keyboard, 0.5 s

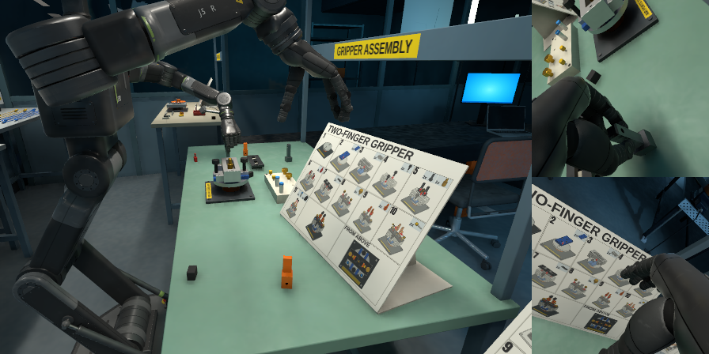R 89 99 606, 0 100 0, 98 0 20, 96, tips 15 -12 123, 21 106 124, 4 106 125, -13 107 122, -28 104 102. L -166 368 1294, 0 100 0, -32 0 95, 2, tips 15 -34 123, 16 -58 125, 7 -44 68, -10 -40 60, -21 -40 55. Base. Camera 429, 0 35 94, 100 0 0

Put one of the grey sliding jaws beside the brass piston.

L> r36 x2 thumb 0 -1 0 index 0 1 0 middle 0 0 -5 ring 0 -1 -2 little -1 -1 -4
